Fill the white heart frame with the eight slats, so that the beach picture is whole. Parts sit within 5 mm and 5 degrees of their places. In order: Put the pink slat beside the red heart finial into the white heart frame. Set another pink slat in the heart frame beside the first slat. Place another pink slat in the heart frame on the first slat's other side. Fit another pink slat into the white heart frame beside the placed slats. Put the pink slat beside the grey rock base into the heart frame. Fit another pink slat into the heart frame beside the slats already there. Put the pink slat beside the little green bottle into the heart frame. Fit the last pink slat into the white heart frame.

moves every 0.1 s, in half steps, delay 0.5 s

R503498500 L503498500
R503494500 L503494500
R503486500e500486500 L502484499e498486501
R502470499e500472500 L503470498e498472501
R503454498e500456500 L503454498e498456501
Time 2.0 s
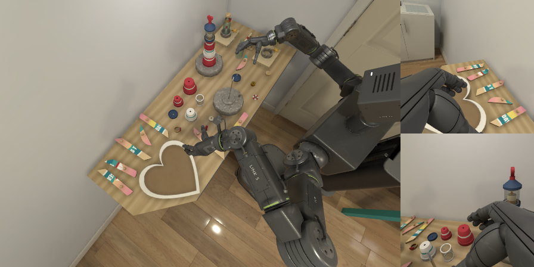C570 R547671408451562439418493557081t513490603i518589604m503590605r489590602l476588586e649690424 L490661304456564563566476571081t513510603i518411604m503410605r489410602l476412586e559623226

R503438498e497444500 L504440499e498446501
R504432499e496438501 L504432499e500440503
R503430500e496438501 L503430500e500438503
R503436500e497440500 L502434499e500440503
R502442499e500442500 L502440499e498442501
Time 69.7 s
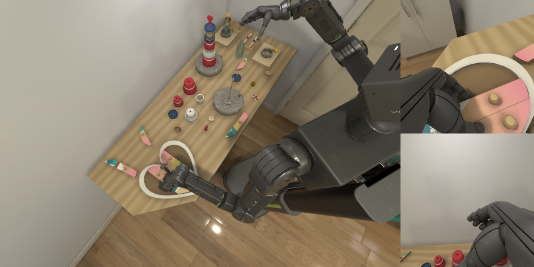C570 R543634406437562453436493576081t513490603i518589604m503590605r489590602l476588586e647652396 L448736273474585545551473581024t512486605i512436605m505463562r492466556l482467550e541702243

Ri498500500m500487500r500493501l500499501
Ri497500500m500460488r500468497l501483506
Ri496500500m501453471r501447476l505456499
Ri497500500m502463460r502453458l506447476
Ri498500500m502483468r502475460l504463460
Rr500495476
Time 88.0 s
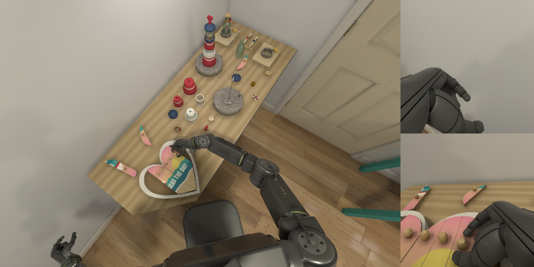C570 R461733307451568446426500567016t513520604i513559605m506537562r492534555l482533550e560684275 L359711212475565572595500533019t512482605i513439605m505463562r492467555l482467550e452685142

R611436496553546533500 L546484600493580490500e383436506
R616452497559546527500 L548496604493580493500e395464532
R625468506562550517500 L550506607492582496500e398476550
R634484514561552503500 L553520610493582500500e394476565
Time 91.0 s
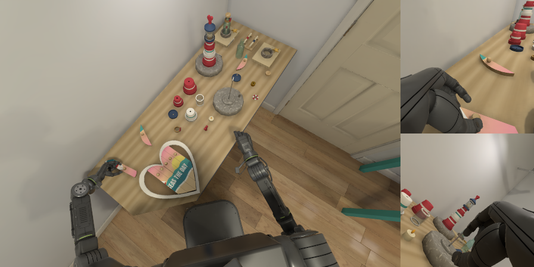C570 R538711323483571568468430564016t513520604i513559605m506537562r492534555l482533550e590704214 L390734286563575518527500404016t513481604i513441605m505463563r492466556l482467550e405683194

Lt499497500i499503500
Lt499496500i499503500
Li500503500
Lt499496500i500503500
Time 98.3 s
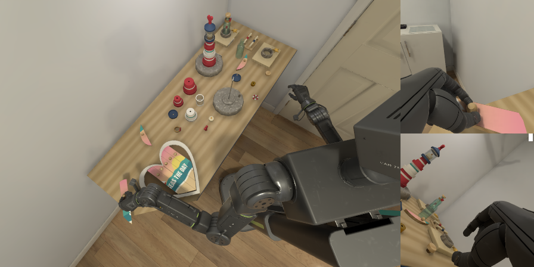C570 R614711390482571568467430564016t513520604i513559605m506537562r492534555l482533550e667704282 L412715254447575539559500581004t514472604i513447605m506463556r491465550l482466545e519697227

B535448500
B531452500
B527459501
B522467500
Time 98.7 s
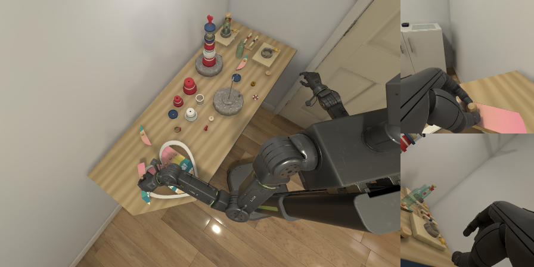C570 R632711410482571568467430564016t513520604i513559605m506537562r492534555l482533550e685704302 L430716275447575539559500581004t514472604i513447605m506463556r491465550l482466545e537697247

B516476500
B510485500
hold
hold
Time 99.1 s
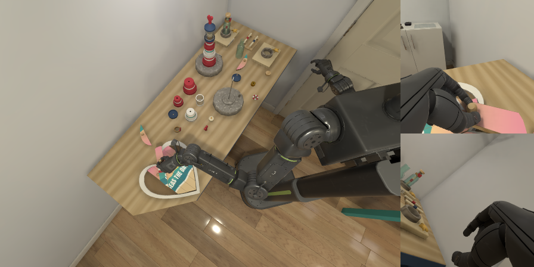C570 R650711430482571568467430564016t513520604i513559605m506537562r492534555l482533550e703704321 L449715295447575539559500581004t514472604i513447605m506463556r491465550l482466545e555697267

hold
hold
hold
hold
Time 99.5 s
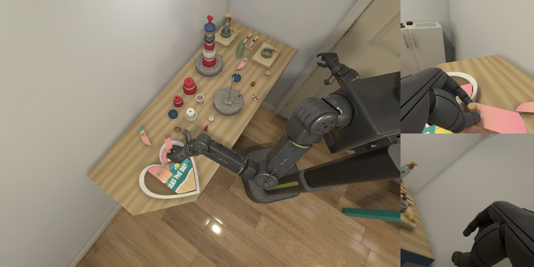C570 R660711440482571568467430564016t513520604i513559605m506537562r492534555l482533550e712704331 L458715304447575539559500581004t514472604i513447605m506463556r491465550l482466545e564697276

hold
hold
hold
L486502478500498500500
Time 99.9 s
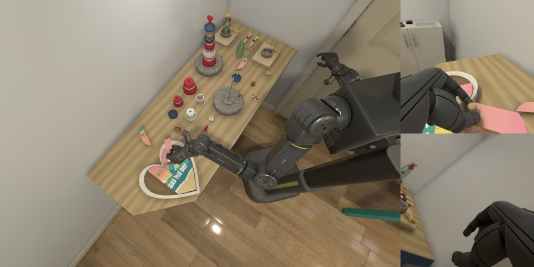C570 R659710439482571568467430564016t513520604i513559605m506537562r492534555l482533550e712704331 L457716303447575539559500581004t514472604i513447605m506463556r491465550l482466545e564697276

L473504456500492500500
L457500430500474500500
L447496413500452500500
L440496403500432500500e433498551
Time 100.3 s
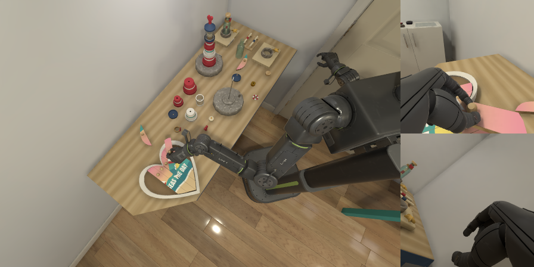C570 R659711440482571568467430564016t513520604i513559605m506537562r492534555l482533550e712704331 L458716304447575539559500581004t514472604i513447605m506463556r491465550l482466545e564697276

L434500399500420500500e416490561
L438516401500418500500t500495499i501506499e410482563
L446532408500422500500t500494499i501507499e410474563
L461544422497436500500t500493498i501508498m500500499r500499499l500500499
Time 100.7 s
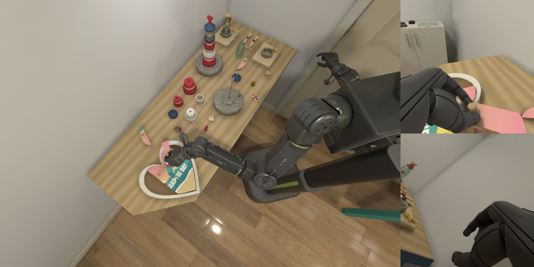C570 R659711440482571568467430564016t513520604i513559605m506537562r492534555l482533550e712704331 L454716298445575537556500583004t514472604i513447605m506463556r491465550l482466545e562696276

L474546440497452500500
L486534461497470500500m500499498r500499498
hold
hold
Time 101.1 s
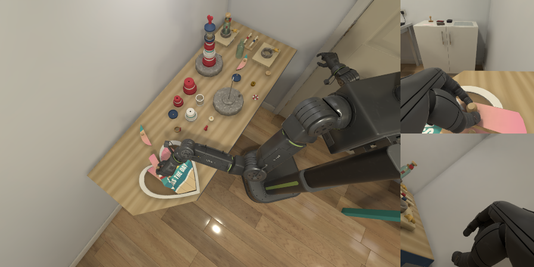C570 R659711440482571568467430564016t513520604i513559605m506537562r492534555l482533550e712704331 L444717283436575515522499598004t514472604i513447605m506463556r491465550l482466545e551695284

Lt500495499i500505499
Li500504499m500501501r500500501
Lm500501502r500501501l500500501
L502500499r500501502
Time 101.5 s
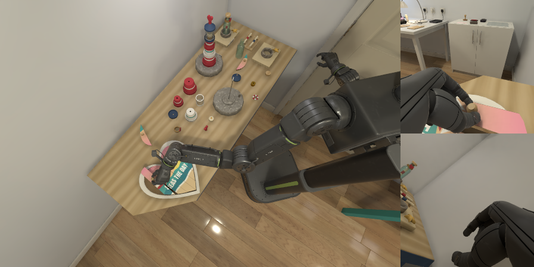C570 R659711440482571568467430564016t513520604i513559605m506537562r492534555l482533550e712704331 L438724271435576495493500600004t514472604i513448605m506463555r491465549l482466545e541691291

L500510500500498500500
L500520500500496500500
L499528498500494500500
L499532498
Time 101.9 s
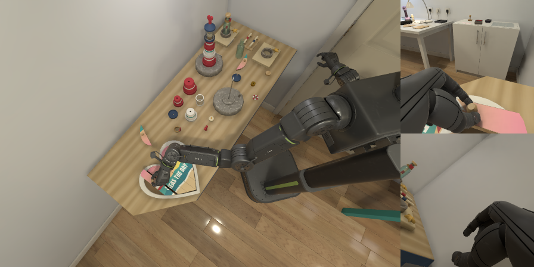C570 R659711440482571568467430564016t513520604i513559605m506537562r492534555l482533550e712704331 L438725270435576493490500599005t514472605i513447605m506462554r491464549l482466544e539691292

L500530500
L503528500501498502500
L505518504
L506512505
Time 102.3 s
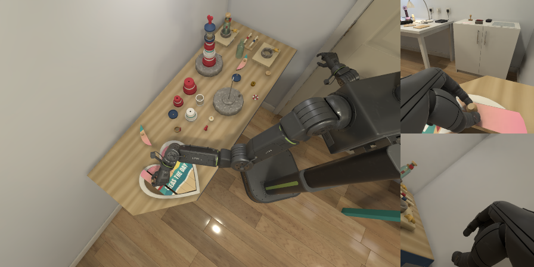C570 R659711440482571568467430564016t513520604i513559605m506537562r492534555l482533550e712704331 L437726270435576493489500599004t514472605i513447605m506463556r491465550l482466545e539690293

L506508505
L505508504
L503510500
L502510499t500497499i500504499m500500501
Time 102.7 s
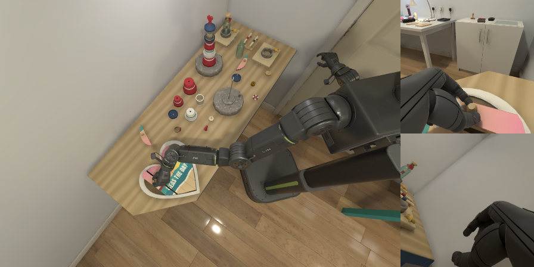C570 R659711440482571568467430564016t513520604i513559605m506537562r492534555l482533550e712704331 L437731270435576491487500599004t514472605i513447605m506463556r491465551l482466545e537690294

Lt500499500i500501500
Lt500501500i500499500m500500499
Lt500501500i500498500m500500499
Lt500502500i500498500
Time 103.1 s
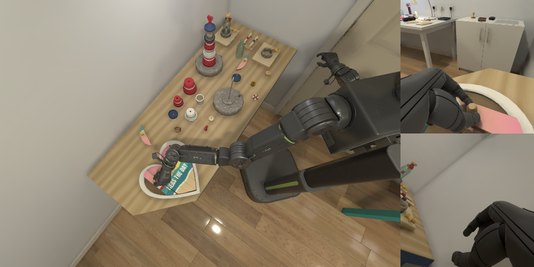C570 R659711440482571568467430564016t513520604i513559605m506537562r492534555l482533550e712704331 L438734271435575491487500599004t513472605i513447605m506463556r491465551l482466545e538690295

Lt500503500i500497500
L502500499t500508500i500494500m500500501r500500501l500500501
Lt499508500i500493500m500501503r500500502
Lt498509500i499493500m500500505l500500502
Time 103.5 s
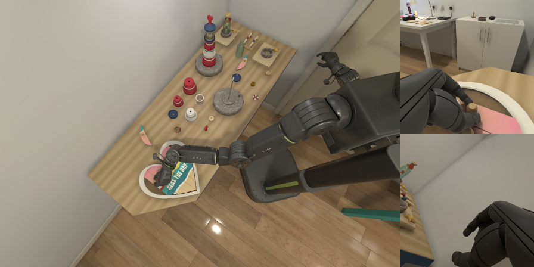C570 R659711440482571568467430564016t513520604i513559605m506537562r492534555l482533550e712704331 L438735271435575491487500599006t514473605i513446605m506463556r491465551l482466545e538690295

Li499495500m500500505r500500502
Lt496507500r500500502
Li500502500l500500501
Li501504500r500500502l500500501
Lt495504499i500504500
Li500502500l501500501
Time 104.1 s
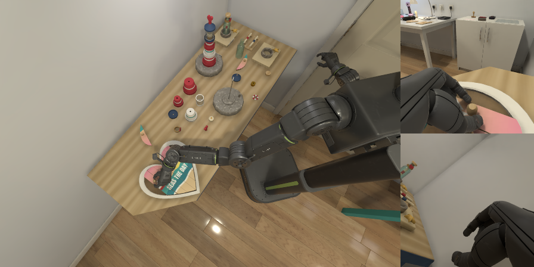C570 R659711440482571568467430564016t513520604i513559605m506537562r492534555l482533550e712704331 L438735271435575491487500599014t515478605i513440605m506464558r491465552l481466546e537690295

Lt496501499r500501501
Lt495501500
L503496500t495500500m499500501l500501501
L503478500t495500501
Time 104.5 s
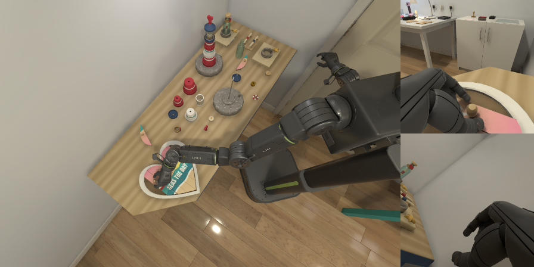C570 R659711440482571568467430564016t513520604i513559605m506537562r492534555l482533550e712704331 L437735271435575492487499599018t514483605i513440605m506464562r492465554l481466548e537690295

L501456502t497500500i500502500l500501501
L487424502497504502500t500499500i500499500
L469402508496508505500t503498500i500499500
L456390527493522510500i500499500e482482486
L452388552492534516500e490486483
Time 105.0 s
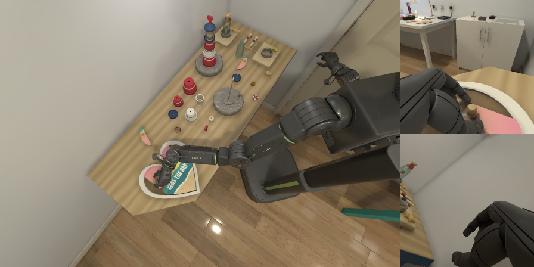C570 R659711440482571568467430564016t513520604i513559605m506537562r492534555l482533550e712704331 L437735271435575492487499599018t513483604i513441605m505464562r492466556l482467549e537690295

L467396581491546519500e511502477
L487402601492552520500
L513412614492556520500
L530418619494554519500
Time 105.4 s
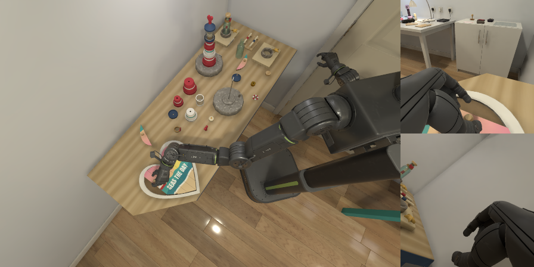C570 R659711440482571568467430564016t513520604i513559605m506537562r492534555l482533550e712704331 L436726271434575492488500599017t511482604i513440605m505464562r492466556l482467550e537690294

L544424622496554518500e546522474
L551428621498552518500e541518475
L557432619500550517500e538514475
L561434621502550516500e534512478
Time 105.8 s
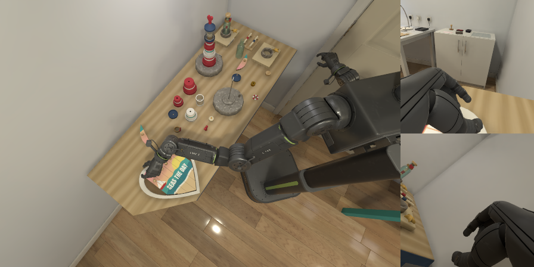C570 R659711440482571568467430564016t513520604i513559605m506537562r492534555l482533550e712704331 L429709282428569503508505600016t512481604i513440605m505464562r492466556l482467550e537689291

L565436621503548515500e528508480
L568440621503548515500e522506482
L570442620504548512500
L570444620504548512500
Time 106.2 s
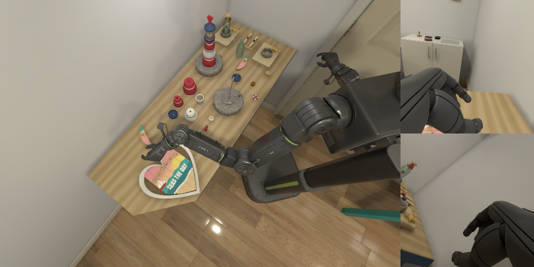C570 R659711440482571568467430564016t513520604i513559605m506537562r492534555l482533550e712704331 L434697301425562522535510593016t513481604i513440605m505464562r492466556l482467550e544692288

L572446620504550509500
L574450619504550509500e497494490
L577452620506550508500e490490490
L577454620505548506500e484488495
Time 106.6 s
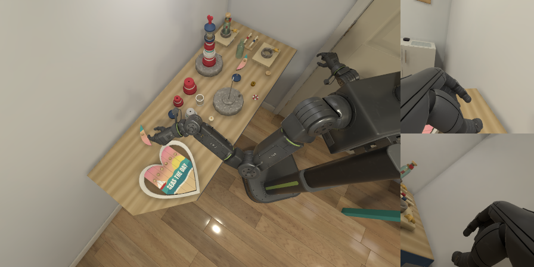C570 R659711440482571568467430564016t513520604i513559605m506537562r492534555l482533550e712704331 L443687321428556541557513581016t513481604i513440605m505464562r492466556l482467550e548694285

L580458620505548504500e477486499
L580462620504550502500e472484506
L582468621504550502500e467482509
L578470614503548500500
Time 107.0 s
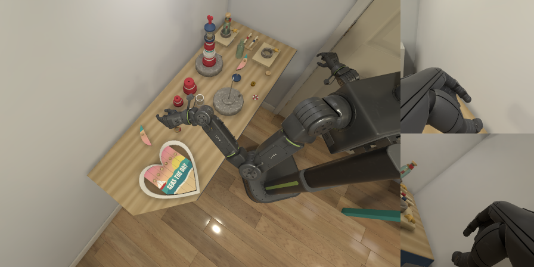C570 R659711440482571568467430564016t513520604i513559605m506537562r492534555l482533550e712704331 L454678340438551559575516565016t513481604i513440605m505464562r492466556l482467550e549694284

L560478583501536502500
L535488549
L516494518
hold
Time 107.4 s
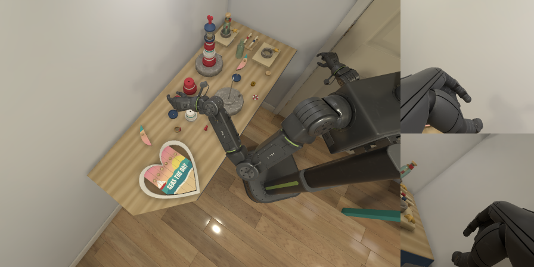C570 R659711440482571568467430564016t513520604i513559605m506537562r492534555l482533550e712704331 L467671359453548574588517544016t513481604i513440605m505464562r492466556l482467550e546692284

hold
hold
L527494534500514500500
L553490573499528498500
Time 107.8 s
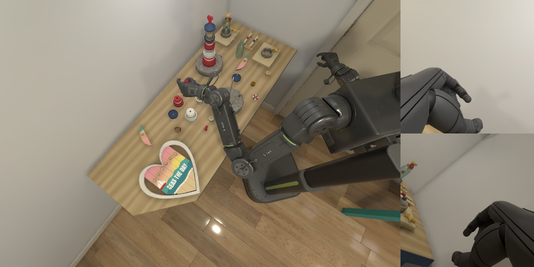C570 R659711440482571568467430564016t513520604i513559605m506537562r492534555l482533550e712704331 L477668374469547583595517525016t513481604i513440605m505464562r492466556l482467550e542690285

L578488604499540498500e461480531
L586490615497544500500e454476538
L593496618496540498500e456480549
L596502616495534496500e464488566
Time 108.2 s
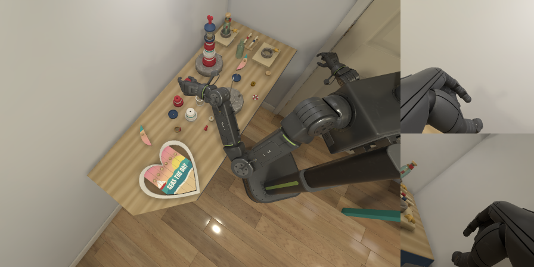C570 R659711440482571568467430564016t513520604i513559605m506537562r492534555l482533550e712704331 L478668375471547583596517524016t513481604i513440605m505464562r492466556l482467550e542690286

L599510613493524497500e475498582
L601518612493516497500e489508594
L603528611490510497500
L603536608490506497500
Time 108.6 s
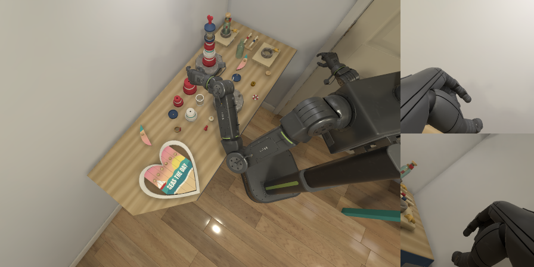C570 R659711440482571568467430564016t513520604i513559605m506537562r492534555l482533550e712704331 L489667391487548587598517505016t513481604i513440605m505464562r492466556l482467550e537688290

L605542604489504495500
L606550601488504497500
L605556597488504497500e551524601
L602564594488504497500e555520593
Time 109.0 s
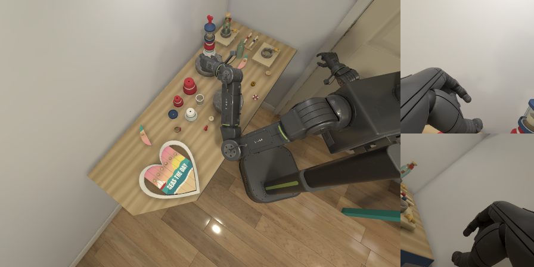C570 R659711440482571568467430564016t513520604i513559605m506537562r492534555l482533550e712704331 L504669409499551586599515492016t513481604i513440605m505464562r492466556l482467550e532687301

L600570590486504495500
L598578587486504495500
L596584581485504496500
L594590578485504496500
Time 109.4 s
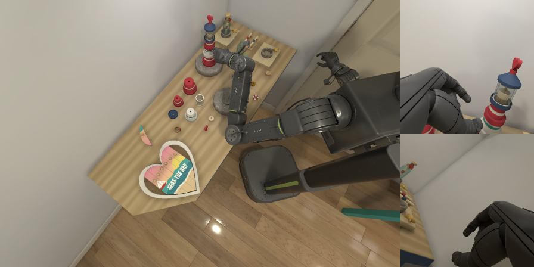C570 R659711440482571568467430564016t513520604i513559605m506537562r492534555l482533550e712704331 L520676425502557582599512489016t513481604i513440605m505464562r492466556l482467550e537692318

L590594573484504495500e566504564
L586600571485504493500e563500560
L580606566484504495500e561496557
L575612562485502496500e560492555
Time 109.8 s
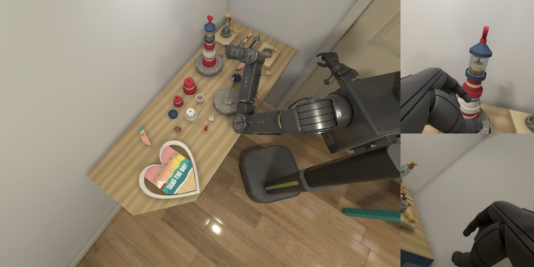C570 R659711440482571568467430564016t513520604i513559605m506537562r492534555l482533550e712704331 L537690441505563577599509486016t513481604i513440605m505464562r492466556l482467550e549696335

L565614556486502495500e554488555
L555612549489502495500e536480553
L540602538489502495500e526478546
L526584526e519480536
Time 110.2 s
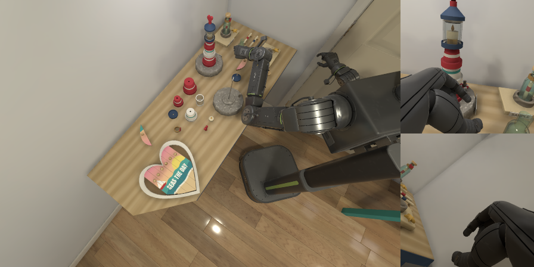C570 R659711440482571568467430564016t513520604i513559605m506537562r492534555l482533550e712704331 L549703451508569572599505484016t513481604i513440605m505464562r492466556l482467550e557696342

L511556515
hold
hold
hold
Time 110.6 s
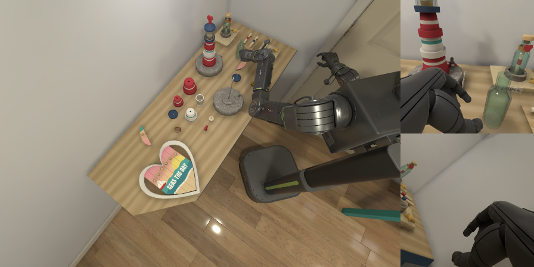C570 R659711440482571568467430564016t513520604i513559605m506537562r492534555l482533550e712704331 L559721461510574567598502483016t513481604i513440605m505464562r492466556l482467550e566695351

hold
hold
hold
hold
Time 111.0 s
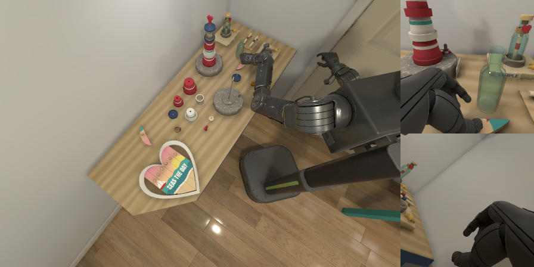C570 R659711440482571568467430564016t513520604i513559605m506537562r492534555l482533550e712704331 L562730463511575565598501483016t513481604i513440605m505464562r492466556l482467550e568692356

L498498497
hold
L498498497
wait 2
L502512499499502498500
L506526501
L507538503
L508544504t500498500i500503500
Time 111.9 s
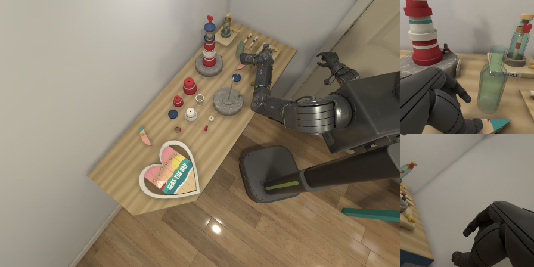C570 R659711440482571568467430564016t513520604i513559605m506537562r492534555l482533550e712704331 L561730463511575565598501482016t513481604i513440605m505464562r492466556l482467550e568692356

L506542505t500496500i500505500
L505536504500502500500t500496500i500505500
L502522503t500496500i500505500
L500512500t500496500i500505500
Li500505500
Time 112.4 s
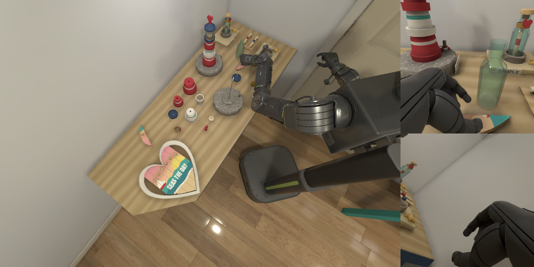C570 R659711440482571568467430564016t513520604i513559605m506537562r492534555l482533550e712704331 L562733464512575564598500482016t513481604i513440605m505464562r492466556l482467550e569692356

Lt500496500i500506500
Lt500496500i501506500
Lt500498500i500504499
Lt500494498i501508497m500500498r500500498l501500499
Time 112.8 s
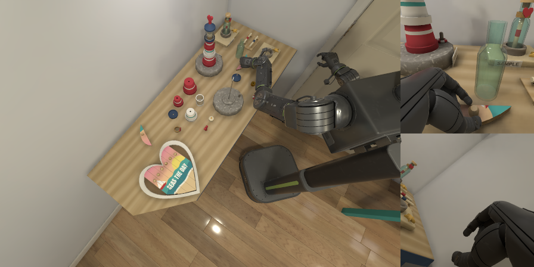C570 R659711440482571568467430564016t513520604i513559605m506537562r492534555l482533550e712704331 L563740465513576564598500481010t513477604i513445605m505464562r492466556l482467550e572691358

Lt501495498i501505497m501500497l501500498
L500496497i501504498r500500497
L500478497t500495499m500500497l500500498
L502456496r500500498
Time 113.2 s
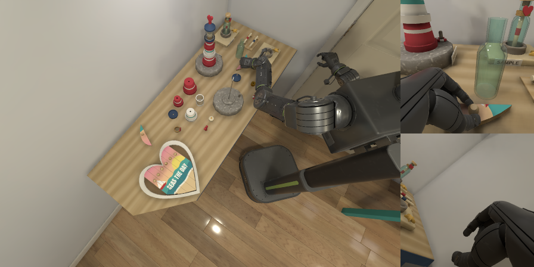C570 R659711440482571568467430564016t513520604i513559605m506537562r492534555l482533550e712704331 L563740465513575564598500481005t513474605i513449606m505464562r492466556l482467550e572691359

L511426485500502500500t500496499m500500498r500499498
L524404468500508500500
L538392447500522500500l500499499e456526443
L549392428500536500500e441526429
